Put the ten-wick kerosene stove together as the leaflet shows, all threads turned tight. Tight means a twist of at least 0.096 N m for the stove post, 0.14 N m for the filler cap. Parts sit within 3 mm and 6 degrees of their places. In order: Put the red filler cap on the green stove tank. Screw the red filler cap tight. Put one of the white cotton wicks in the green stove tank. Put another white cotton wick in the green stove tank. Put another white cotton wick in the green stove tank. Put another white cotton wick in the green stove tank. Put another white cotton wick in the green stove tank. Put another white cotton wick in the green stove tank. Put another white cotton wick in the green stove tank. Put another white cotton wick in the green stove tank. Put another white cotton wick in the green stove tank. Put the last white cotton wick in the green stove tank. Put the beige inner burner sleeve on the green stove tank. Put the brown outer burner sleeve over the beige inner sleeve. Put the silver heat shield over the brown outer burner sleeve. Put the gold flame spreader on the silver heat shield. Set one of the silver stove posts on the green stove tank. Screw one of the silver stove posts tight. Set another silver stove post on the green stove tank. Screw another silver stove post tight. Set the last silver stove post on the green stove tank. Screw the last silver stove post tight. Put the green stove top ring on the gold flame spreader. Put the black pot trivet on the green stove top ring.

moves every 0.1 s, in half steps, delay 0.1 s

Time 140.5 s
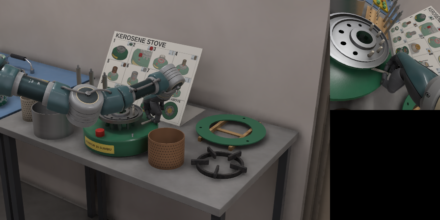C524 R490694667500600500454500589000t518536606i519555608m506543573r490540565l479539558e442647595

R498504500t500503499m500500497r500500497l501501497
Ri500496499m500500497r500500497l501501497
Rm500500497r500500497
Rm500500497r500500497l500500498
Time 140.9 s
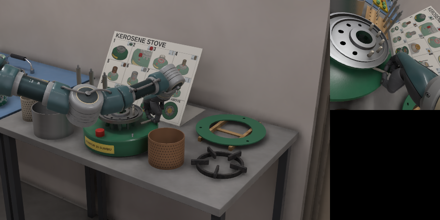C524 R490694668500600500454500589000t518535606i519554608m507543569r491540561l479540554e442647595

R498504498
Rt500504499i501497498m500500497r499501498l500501499
hold
R498502498
Rm500501499r500501499l500501499
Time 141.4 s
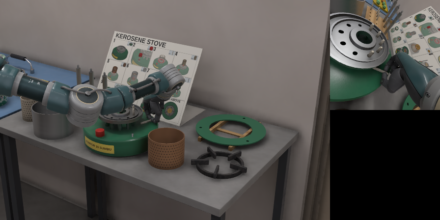C524 R490694667500600500454500589000t518536606i519554608m507543565r490541558l479541553e442647595

hold
hold
R500500500500508500500
R506496500500518500500
R512496502500528498500
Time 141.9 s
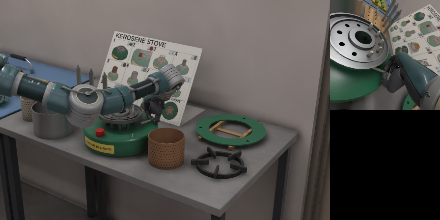C524 R491694667500600500460500592000t518536606i519554608m507544564r490542558l478541552e442647594

R514498505500534498500
R514498505500538500500
R516498503502538500500
R512502502502530498500
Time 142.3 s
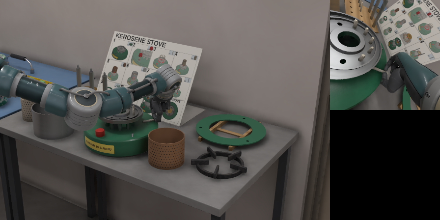C524 R495693668500600500486500599000t518536606i519554608m507544564r490542558l478541552e442648589

R506506500500520498500
R502504500500510500500
hold
hold
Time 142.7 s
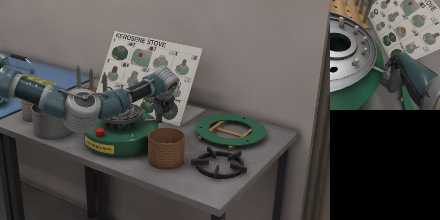C524 R496694668500600500495500600000t518536606i519554608m507544564r490542558l478541552e441648588

hold
hold
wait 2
R498502500
hold
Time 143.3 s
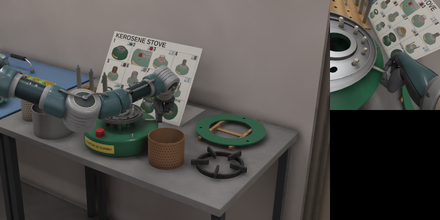C524 R496694668500600500495500600000t518536606i519554608m507544564r490542558l478541552e441648588

hold
Rt500502499r500501500
R496502500t500501500i500499500r500501500
Rt500499500i500501500r500499500
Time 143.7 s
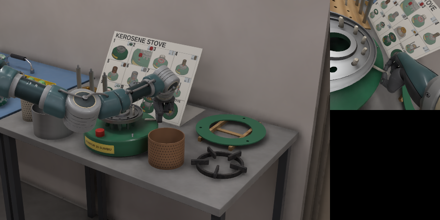C524 R496694668500600500495500600000t518536606i519554608m507544564r490542558l478541552e441648588

Rt500499500i500502500r500499500
Rt500498500i500502500
Rt501497501i500503500
Rt500494500i499507500m500500502r500500501l500499501
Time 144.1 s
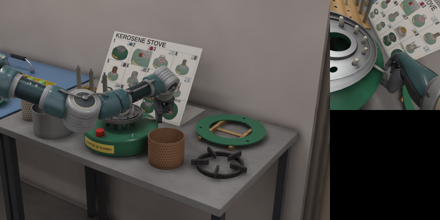C524 R496694668500600500495500600001t517535606i519557608m507544564r490541558l478541552e441648588

Rt500493501i499508499m500499505r500498503l500498503
Rt500493501m500500506r500499506l501498503
Rt500498500i499502500m500500506l501499505
Rt500499500m500500505
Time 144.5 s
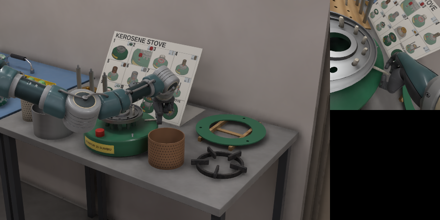C524 R496694668500600500495500600012t517527607i518565607m507544570r490540562l479539555e441648588

Rr500500502l500500503
Rt500501500r500500502l500500502
hold
hold
hold
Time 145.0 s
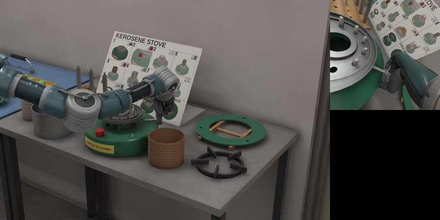C524 R496694668500600500495500600011t518528606i518565608m507543574r490540566l479539559e441648588

hold
hold
R498498500
hold
Rt500501500
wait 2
R500502500500492500500
R504502500500484500500
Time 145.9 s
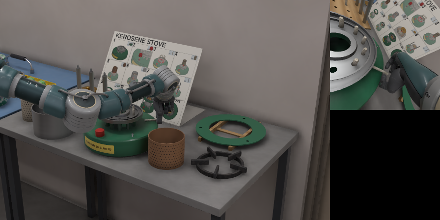C524 R496694668500600500494500600010t518529606i518565608m507543574r490540566l479539559e441648589

R506502500500482498500
R504502500500484498500
R502502500500490500500
R500500500500496500500
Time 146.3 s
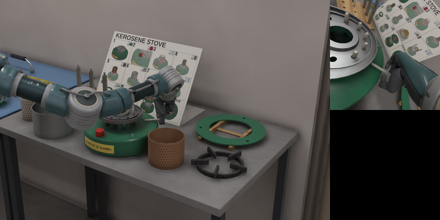C524 R497695668500600500482500598010t518529606i518565608m507543574r490540566l479539559e442648594

hold
hold
hold
Rt500503500i500497500
Rt500505500i501495500
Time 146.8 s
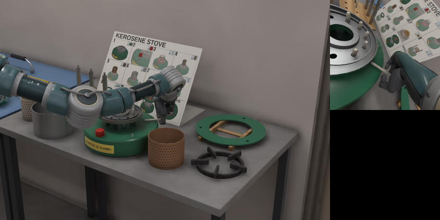C524 R498695668500600500481500598009t518530606i518564608m507543574r490540566l479539559e442648594

Ri501495500
Rt500503500i501495500
Ri500495500
Rt500502500i500495500
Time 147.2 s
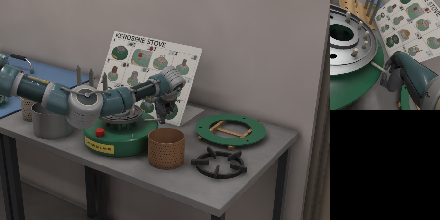C524 R498695668500600500481500598001t518534607i519557608m507543574r490540566l479539559e442648594

Rt500502500i501495500
Rt500499500i500499500
Rt500501498i500498498m500500499
Rt500503497i500497497m500500497r500500497l500500497
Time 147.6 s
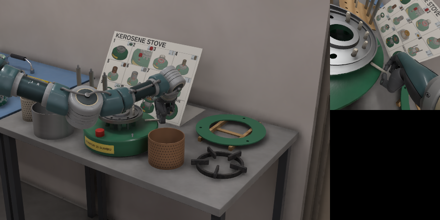C524 R498695668500600500481500598000t517534607i519555608m507543574r490540566l479539559e442648594

Rl501500497
Rt501504499i501496499m500500497r500500497
Rm500500497r500500497l501501498
Rm500500497l500500498
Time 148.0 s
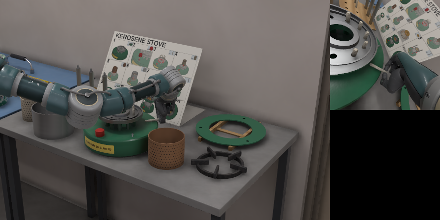C524 R498695668500600500481500598000t518535606i519554608m507544570r490540562l479539556e442648594

Rm500500497r500500497l500500498
Ri500496498m500500497l500500498
hold
Rm500501498r500501499l500501499
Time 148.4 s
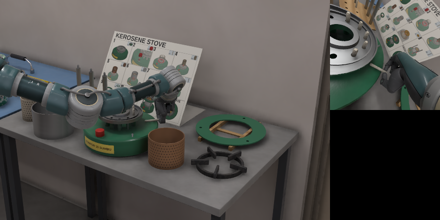C524 R498695668500600500481500598000t518535606i519554608m507544566r491540559l479540553e442648594

R494492500500506500500
R490486498500512500500
R486486495500512500500r499501499l500501499
R482488495500508500500
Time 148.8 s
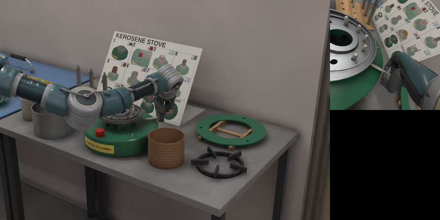C524 R496692668500600500488500599000t518535606i519554608m507545565r490541558l479541553e442648590

R476490497500504500500
R476490495
R480486497
R486482497
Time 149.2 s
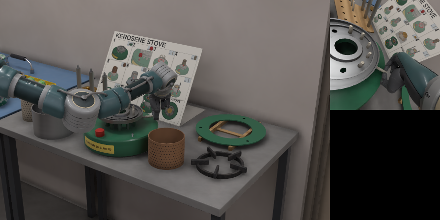C524 R492690667500600500490500599000t518535606i519554608m507545565r490541558l478541552e441647585

R488480498
R488480498
R486480497
R486480497
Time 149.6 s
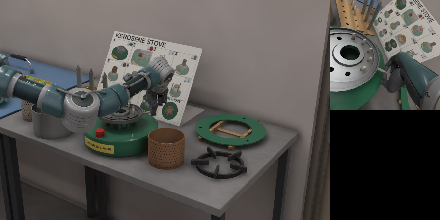C524 R490686667500600500490500599000t518535606i519554608m507545565r490541558l478541552e441645583

R484480497
R484482497
R484482497
R484482497
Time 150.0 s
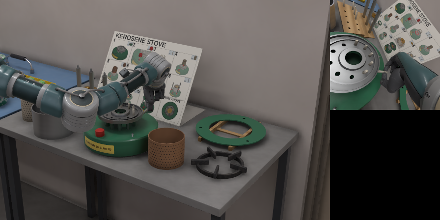C524 R487681666500600500489500599000t518535606i519553608m507545565r490541558l478541552e441644580

R480482497r500501500e501486486
R478486497
R480486495
R478488497t500504498
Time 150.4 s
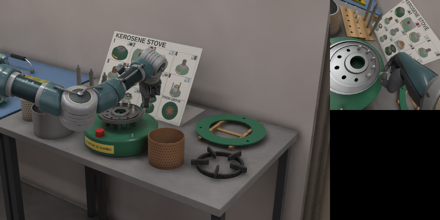C524 R484678666500600500489500599000t518535606i519554608m507545565r490542558l478541552e441641577

R480488497
R482490497
R488494498t500502499i501497499
hold
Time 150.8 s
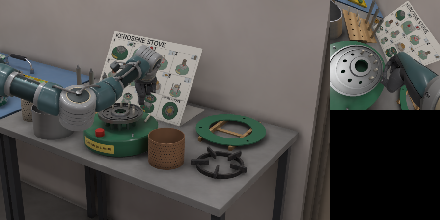C524 R481676665500600500490500599000t518538605i519551607m507545565r490542558l478541552e441640575

R498500500t500502500
R500500500t500503500
Ri500497499r500500499
Rm500500499
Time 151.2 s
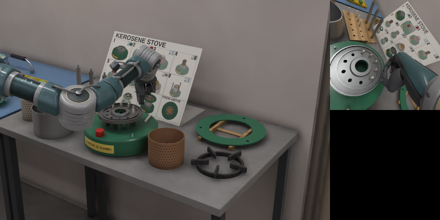C524 R481676665500600500489500599000t518539606i520550607m507545565r490542557l478541552e441640575

Rt500502499i500498499m500500501r500500501l500499501
R498492500t500502499m500499502
R498482500r500500502l501499502
R498476500m500500502
R496478500i500499499r500499501
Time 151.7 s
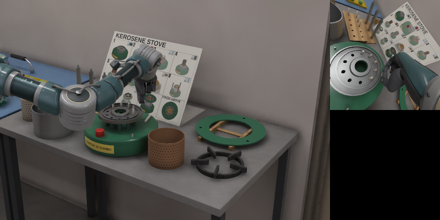C524 R481673665500600500489500599000t518539606i520550607m507544566r490542559l479540554e441639575

R496486498l500500501
Rr500500501
R498498500
hold
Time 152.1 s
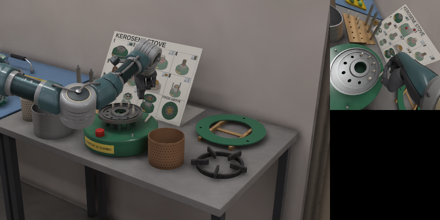C524 R481671665500600500489500599000t518539606i519551607m507544567r490542560l478540555e441639575

hold
B500498500
B500492500
B500484500
B501476500
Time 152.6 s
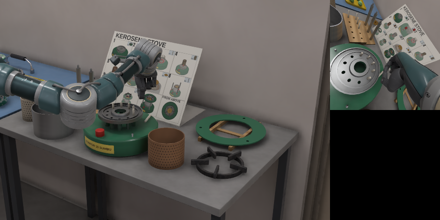C524 R482671664500600500489500599000t518539606i519551607m507544567r490542561l478540555e444639574

B501469500
B501463500
B501459501
B501456501
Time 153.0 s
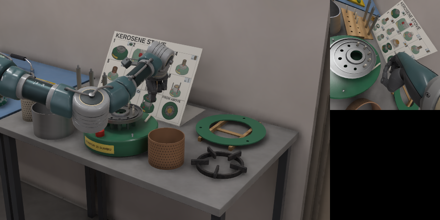C524 R494671656500600500489500599000t518539606i519551607m507544567r490542561l478540555e456639565

B501454500
B501452500
B501452500
B501453500
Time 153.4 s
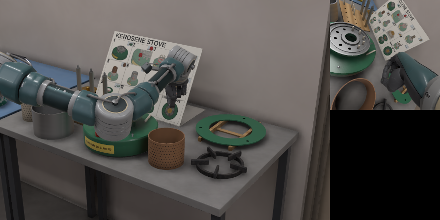C524 R511671645500600500489500599000t518539606i519551607m507544567r490542561l478540555e473639554

B501456500
B501460500
B500465501
B500470501
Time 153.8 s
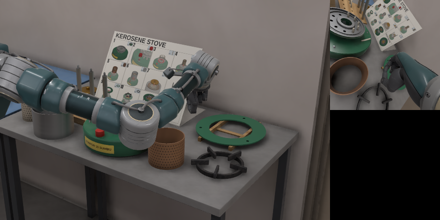C524 R526671634500600500489500599000t518539606i519551607m507544567r490542561l478540555e488639543

B500476500
B501483500
B501491500
hold
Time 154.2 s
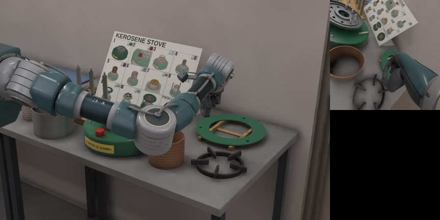C524 R534671629500600500489500599000t518539606i519551607m507544567r490542561l478540555e494639539

hold
hold
hold
hold
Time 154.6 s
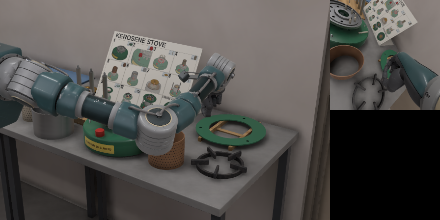C524 R533671629500600500489500599000t518539606i519551607m507544567r490542561l478540555e494639539

R492496506500496500500t500501499i500500499m500500501
R483494513500492500500t500497500i499505500m500500502r500500502l501500502
R471498527500484500500t500492501i499511501m499501503l501498503
R458504538500476500500t500491503i498512501m499501504r500500502
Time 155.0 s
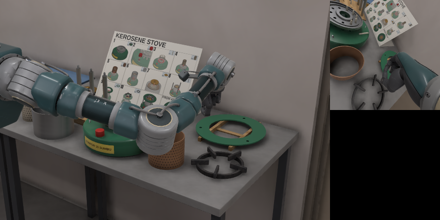C524 R532670631500600500485500599000t518537605i519554607m507544569r490542562l479540556e495640542

R448506550500470500500t500493501m500500502r500500502l500499502
R442510556500466500500t500497500i499504500m500500502r500500502
R440512558500466500500
R440512558500466500500r500499501l500501501
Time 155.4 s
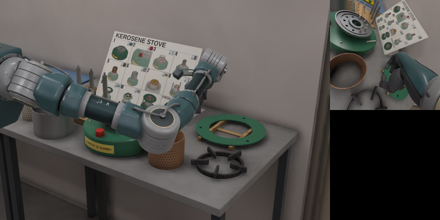C524 R521671642500600500463500593010t518529607i517564608m506545572r490541564l479538559e495645553

R440514558500464500500m500499501r500499501
R440516560500464500500
R440516560500464500500m500499501r500499501
R438516558500464500500
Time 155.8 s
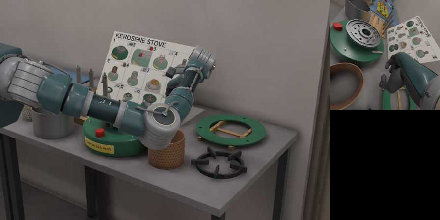C524 R508674655500600500440500580010t518529607i517565608m506544573r490540565l478539559e495649567

R440516558500466500500m500500501
R440516558500466500500e489502570
R444518554500468500500
R450518548500470500500
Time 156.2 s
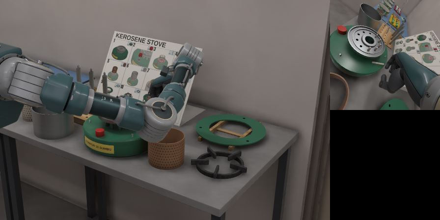C524 R495678668500600500421500561010t518529607i517565608m506544574r490540566l478539559e492650582

R463520537500478500500
R473518525502486500500
R486520509
R494520502500498500500
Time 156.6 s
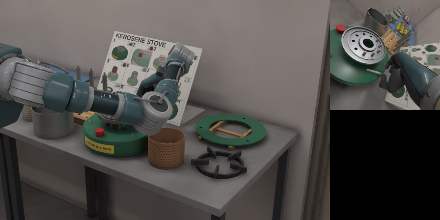C524 R488682675500600500413500549010t518529607i517565608m506544574r490540566l478539559e490651590

R498514500
hold
hold
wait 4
R496510500
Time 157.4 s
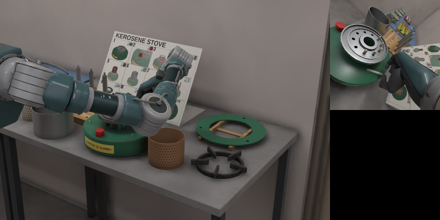C524 R488684675500600500413500549010t518529607i517565608m506544574r490540566l478539559e489652590

R494522500
R494534500500498498500
R494538500
R496534500
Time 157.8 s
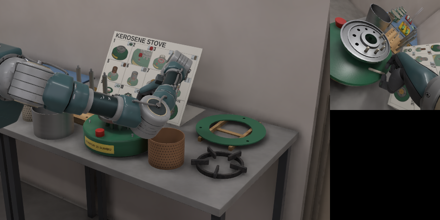C524 R487690675500600500412500548010t518529607i517565608m506544574r490540566l478539559e488654589

R498524500
hold
R496504498
hold
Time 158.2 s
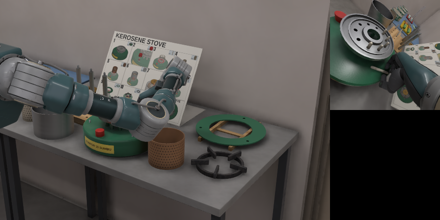C524 R487693675500600500412500548010t518529607i517565608m506544574r490540566l478539559e488656589

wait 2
R498502500
hold
R498504500
hold
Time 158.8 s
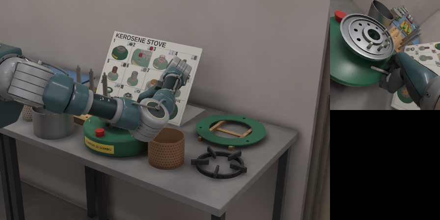C524 R487693675500600500412500548010t518529607i518564608m506544574r490540566l478539559e488656589

hold
Rt500503499i500498500
Rt500505500i500496501
hold
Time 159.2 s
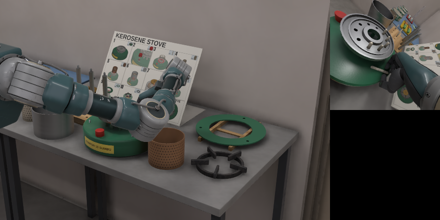C524 R487693675500600500412500548007t518532606i518563608m506544574r490540566l478539559e488656589

Rt500503500i500496500
Ri501495500
Rt500501500
Rt500502500i500495500
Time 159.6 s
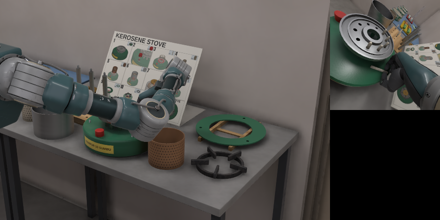C524 R487693675500600500412500548002t518535606i518559608m506544574r490540566l478539559e488656589

Rt500502500i500495500
Rt500503500i500495500
Ri501495500
Rt500499499i500499499
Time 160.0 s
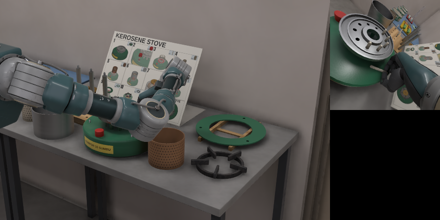C524 R487693675500600500412500548000t518537607i519556609m506544574r490540566l478539559e488656589

Rt501502498i501497498m500500498r500501498l500500498
Rm500500497r500500497l501500497
Rt500504498i500496498m500500497r500500497
Rm500500497r500500497l501501498
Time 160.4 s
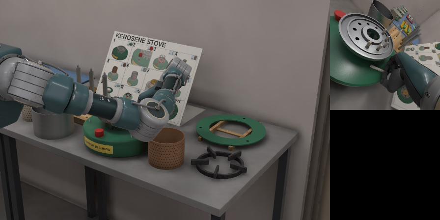C524 R487693675500600500412500548000t518537606i519555607m506544572r490540563l479539557e488656589

Rm500500497r500500497l500500498
Rt500503499m500500497r500500497l500500498
Rm500500497r500500497l500500498
Rm500500497r500501498l500501498
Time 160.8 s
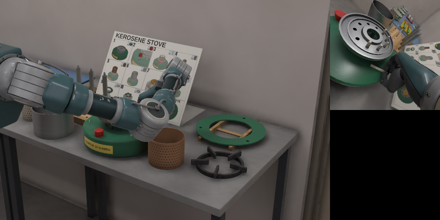C524 R487693675500600500412500548000t518537606i519555607m506544568r490540560l479540554e488656589

hold
Rm500501498r499501499l500501499
hold
hold
